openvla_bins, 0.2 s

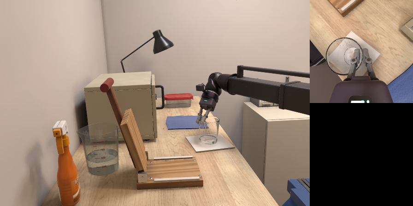R 180 72 1067, -41 84 -34, -78 -12 62, 6. Camera 434, -5 -97 -25

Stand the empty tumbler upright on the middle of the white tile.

128 128 128 128 128 129 117
